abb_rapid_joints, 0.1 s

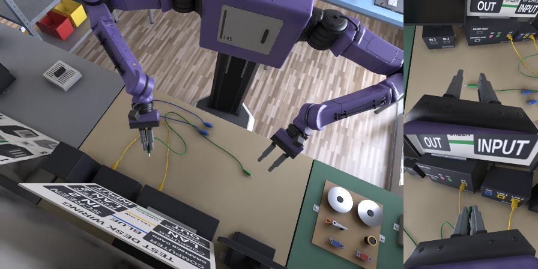R joints 86 72 79 121 37 44 35, 559 -214 129, 68 30 -67, 40 -92 -1, 10. L joints 84 79 82 134 35 45 33, 501 190 149, 67 -38 -64, -49 -87 0, 36. Torso joints 738. Base. Camera 777 -4 869, -39 -6 -92, -29 96 6
T_ROB_R: MoveAbsJ [86.2,71.6,79.2,121.4,36.8,44.3,35.1], vmax, fine, tool0;
T_ROB_R: g_MoveTo 10.5;
T_ROB_L: MoveAbsJ [84.1,79.0,82.1,134.1,34.6,45.3,32.9], vmax, fine, tool0;
T_ROB_L: g_MoveTo 35.6;
Set_torso [737.9];
Set_base [0.0,0.0,0.0];

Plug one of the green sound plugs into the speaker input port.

T_ROB_R: MoveAbsJ [85.1,80.2,77.7,119.3,32.2,44.1,41.0], vmax, fine, tool0;
T_ROB_R: g_MoveTo 0.0;
T_ROB_L: MoveAbsJ [84.1,79.0,82.1,134.1,34.5,45.4,32.9], vmax, fine, tool0;
Set_base [0.1,0.0,0.0];
